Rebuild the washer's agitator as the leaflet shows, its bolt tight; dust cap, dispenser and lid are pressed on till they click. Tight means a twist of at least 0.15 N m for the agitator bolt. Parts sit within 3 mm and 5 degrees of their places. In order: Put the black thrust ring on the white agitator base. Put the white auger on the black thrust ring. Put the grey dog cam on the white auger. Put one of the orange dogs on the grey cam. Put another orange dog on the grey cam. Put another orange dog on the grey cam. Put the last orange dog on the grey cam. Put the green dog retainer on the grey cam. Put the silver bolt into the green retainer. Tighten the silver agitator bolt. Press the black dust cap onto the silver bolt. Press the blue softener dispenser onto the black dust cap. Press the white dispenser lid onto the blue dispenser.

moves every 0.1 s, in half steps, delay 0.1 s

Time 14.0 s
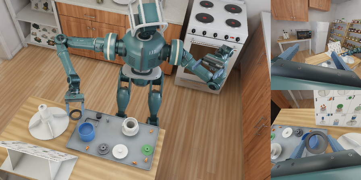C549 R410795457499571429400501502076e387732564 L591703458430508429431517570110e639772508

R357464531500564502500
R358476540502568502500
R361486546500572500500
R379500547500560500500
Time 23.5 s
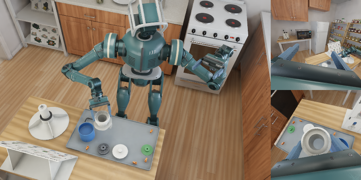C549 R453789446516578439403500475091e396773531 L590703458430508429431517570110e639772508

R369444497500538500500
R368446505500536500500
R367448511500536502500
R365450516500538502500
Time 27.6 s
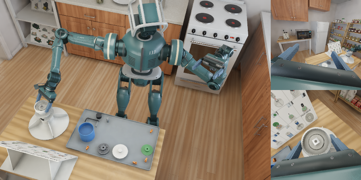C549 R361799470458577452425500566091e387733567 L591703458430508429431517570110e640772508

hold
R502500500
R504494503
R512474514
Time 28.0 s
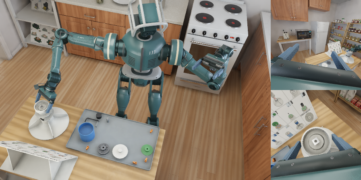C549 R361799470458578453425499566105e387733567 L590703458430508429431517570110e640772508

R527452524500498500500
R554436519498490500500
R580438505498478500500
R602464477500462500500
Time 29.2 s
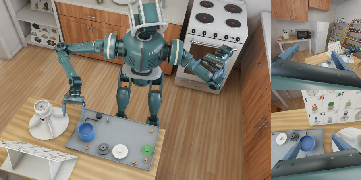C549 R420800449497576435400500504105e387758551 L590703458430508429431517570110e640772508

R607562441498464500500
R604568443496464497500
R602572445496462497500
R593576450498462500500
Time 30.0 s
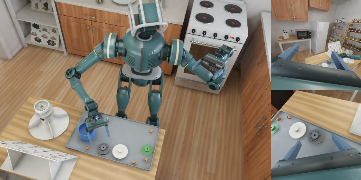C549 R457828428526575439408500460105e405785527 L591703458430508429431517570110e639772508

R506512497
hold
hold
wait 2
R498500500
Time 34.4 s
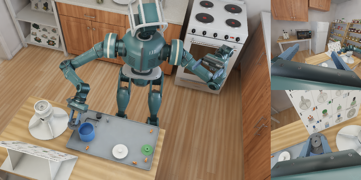C549 R410790441466575443415501552033e393769537 L591703458430508429431517570110e639772508

R373472560502564500500
R377480560500568502500
R392492554500560502500
R414502543502538500500
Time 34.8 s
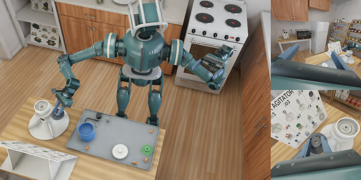C549 R385785454444575464447501585033e390764542 L591703458430508429431517570110e639772508

R444506529502518500500
R474502513
hold
hold
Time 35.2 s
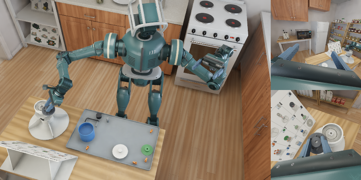C549 R375785459440575472459501591033e389762545 L591703458430508429431517570110e639772508

hold
hold
hold
R502500500
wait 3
R480502515
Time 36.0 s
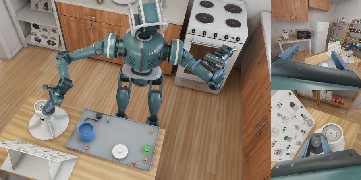C549 R375785459440575472458500591033e389762545 L590703458430508429431517570110e639772508

R457502535
R441500547498500500500
R439502548
R453508538
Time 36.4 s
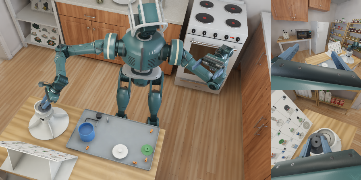C549 R364786467440575472458501591033e386750557 L590703458430508429431517570110e639772508

R470512526
R486510512
hold
hold
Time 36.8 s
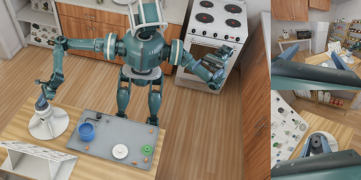C549 R360788470440575472458501591033e386743560 L590703458430508429431517570110e639772508

hold
R500500500
R500504502
R500508502498500500500
R500508502496500499500
R498508502492500497500
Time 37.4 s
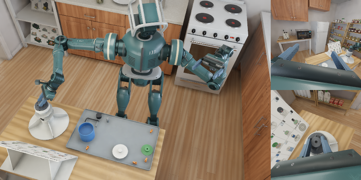C549 R360789470440575471458502591033e386742561 L590703458430508429431517570110e639772508

R497506506489500494500
R497504506489500494500
R499504504492500497500
hold
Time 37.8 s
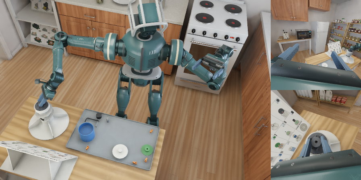C549 R360790471442574465459510590033e386735564 L591703458430508429431517570110e639772508

R500504500
R500504498
R503504494
R503504492502500500500
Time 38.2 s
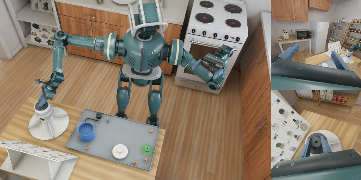C549 R360791471442574465459510591033e386736563 L591703458430508429431517570110e639772508

R503504492506500501500
R503504494510500503500
R500500498511500506500
R500502498509500505500
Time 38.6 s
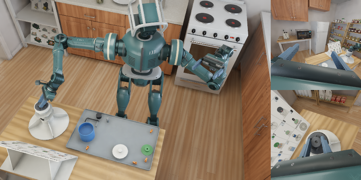C549 R361792470441575470459504591033e386743561 L590703458430508429431517570110e639772508

R500504500
R500504502502500502500
R500506502
R500506502
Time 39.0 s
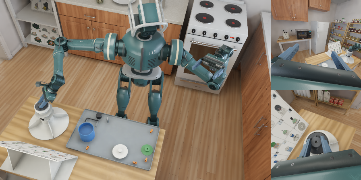C549 R360793470439575472459500591033e386745560 L590703458430508429431517570110e639772508

hold
hold
R500504500500500500511
R500502500
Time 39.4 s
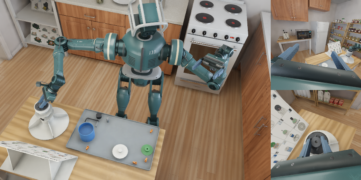C549 R360793470439574472459501591035e386744560 L591703458430508429431517570110e639772508

R500500500
R504496501
R522478505
R545464508502496498500
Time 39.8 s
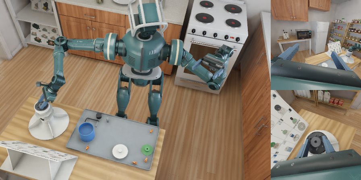C549 R361792470439574472459501591044e386743560 L590703458430508429431517570110e639772508

R579474494505476493500
R608496478508452487500
R627516468512440483500
R635526467514436484500
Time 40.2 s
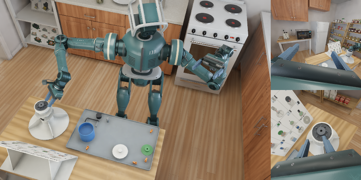C549 R379789468451579463439500579044e386742561 L591703458430508429431517570110e639772508

R639534468516438484500
R639536470516442488500e506582452
R637538472515446490500
R636538476513450492500
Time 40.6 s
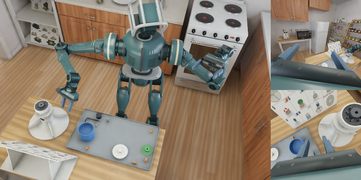C549 R408796462477587456411500546044e387759550 L590703458430508429431517570110e640772508

R636540480515452494500
R634542481515454496500
R633542483514454498500
R633542485514456498500
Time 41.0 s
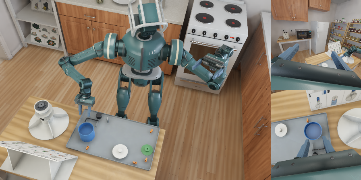C549 R436804457495592461401500513044e396775534 L590703458430508429431517570110e640772508

R633542487514456498500
R633542489514456500500
R630542493514456502500
R630542495514456504500
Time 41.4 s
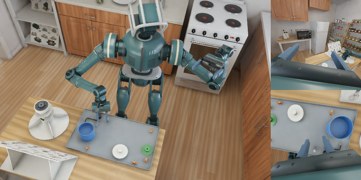C549 R464813455506596472402500481044e410784517 L590703458430508429431517570110e640772508

R630542495514456504500
R630542497513456506500
R629540501513454506500
R627540503513452508500
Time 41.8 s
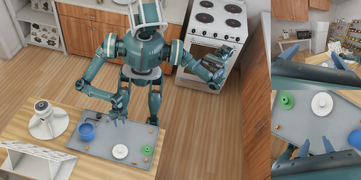C549 R492822454508598485413500450044e430788502 L590703458430508429431517570110e640772508

R627538503511448510500
R627538503511448511500
R625534504511448511500
R618530506509454511500
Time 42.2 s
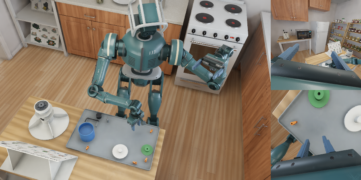C549 R518830454504600496438500422044e455786492 L590703458430508429431517570110e640772508

R600522505505472507500e606488492
R578516504
R542508504498498498500
R514502500
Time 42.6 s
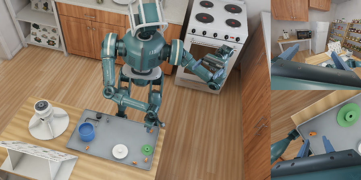C549 R538835456500600501453500412044e472784491 L591703458430508429431517570110e639772508

hold
hold
R497512504500502500492
R493522507502502500500
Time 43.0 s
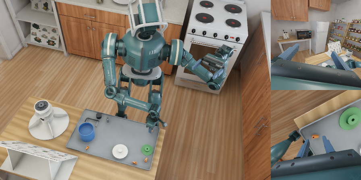C549 R538835456500600499453500412044e472784491 L591703458430508429431517570110e639772508

R493528507
R495526505
R497526504
R498524502
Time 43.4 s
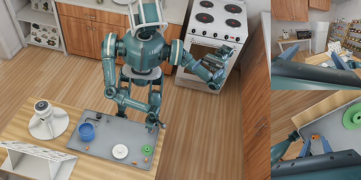C549 R537840457500600500452500412036e471786493 L591703458430508429431517570110e639772508

R500516500
hold
hold
hold
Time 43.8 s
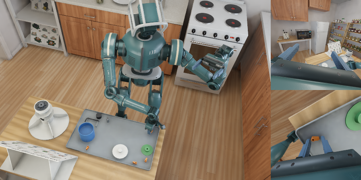C549 R537843457500600500452500412036e471787493 L591703458430508429431517570110e639772508

R500500500500500500485
hold
hold
hold
hold
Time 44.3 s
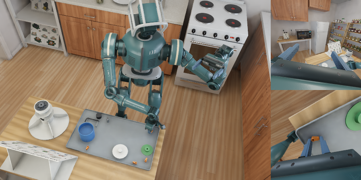C549 R537843457500600500452500412026e471787493 L591703458430508429431517570110e639772508

hold
R496488499
R488466500
R462448499500510500500
R424446496500528500500
R396450496502540500500e408506506
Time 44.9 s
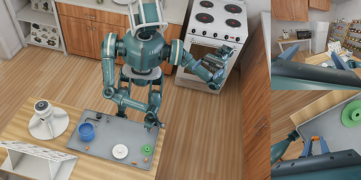C549 R532835457500600500448500415026e462786492 L591703458430508429431517570110e639772508

R381450498502542500500e398498509
R379450500502540502500e390474506
R379450500502536502500e386454505
R379452502502534500500e388446511
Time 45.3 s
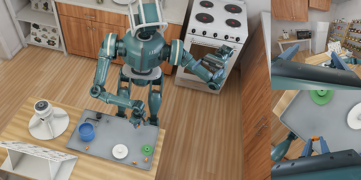C549 R507825457500600500425500434026e439781493 L591703458430508429431517570110e639772508

R378452504502532500500e392450524
R378452506502532500500e400460537
R378452508502530502500
R378454508502528502500e411456551
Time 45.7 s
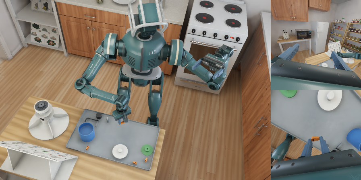C549 R482815458501600500412501453026e418773501 L591703458430508429431517570110e639772508

R378454508500528500500e414446555
R378456510500528500500
R377458514502528500500
R377458514502528500500
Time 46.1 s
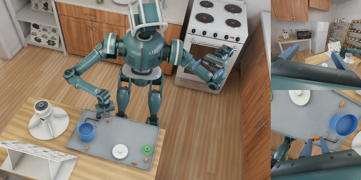C549 R456805460500600500404500472026e402763514 L590703458430508429431517570110e640772508

R377460516500528502500
R377460518500528502500
R376462520500528500500
R376464520502528500500
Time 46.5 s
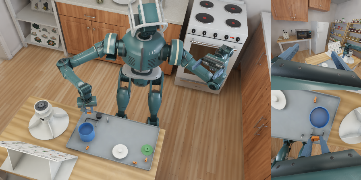C549 R430796464500600500400500492026e392756529 L591703458430508429431517570110e640772508

R378466522502528502500
R376468524500530502500
R376472526500530502500
R375476528500532502500
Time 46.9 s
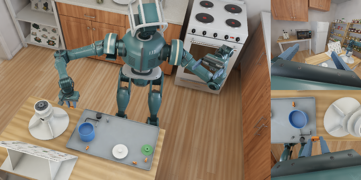C549 R404789469501600500401501513026e387751541 L591703458430508429431517570110e640772508

R375480530500534502500
R377486532500534502500
R379494532500532502500
R393502530500524502500
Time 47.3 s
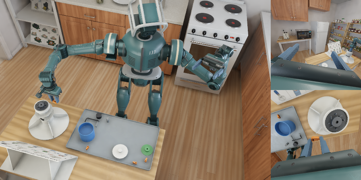C549 R378786475500600500407500537026e386748548 L591703458430508429431517570110e640772508

R414508525
R445516517
R477522507
R494520501
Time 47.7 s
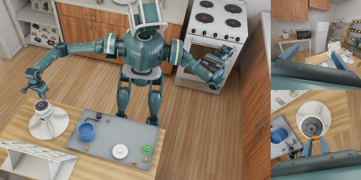C549 R363788480500600500410500544026e386747550 L590703458430508429431517570110e640772508

R500510500
hold
hold
R502502498500500498500
R504506497
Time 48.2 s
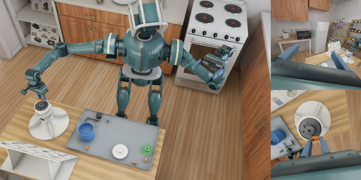C549 R362790480500600500410500544026e386747550 L591703458430508429431517570110e640772508

R504508497
R504508499
R502508498
R500510500
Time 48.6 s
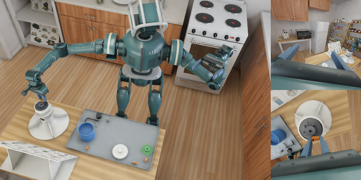C549 R363791479501600500410501544026e386748550 L591703458430508429431517570110e640772508

R500510500
R500512502
R500512500
R500512500
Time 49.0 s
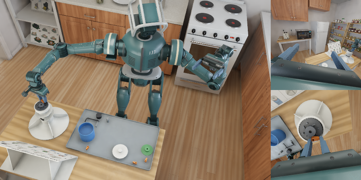C549 R363794479501600500410501544026e386748550 L591703458430508429431517570110e640772508

R500510500
R500510500
R500506500
hold
